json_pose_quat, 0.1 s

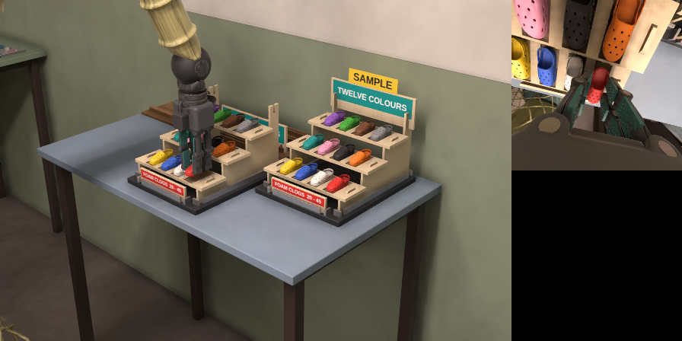R 592 -359 95, 0 0 -100, 10 -100 0, 26. Base. Camera -283 -1617 793, 58 69 -43, 76 -65 -2
{"arm": {"position": [0.592, -0.359, 0.095], "rotation": [0.001, -0.999, -0.048, 0.000], "gripper": 0.026}, "base": [0.000, 0.000, 0.000]}

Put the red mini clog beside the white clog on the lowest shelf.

{"arm": {"position": [0.591, -0.359, 0.094], "gripper": 0.023}}
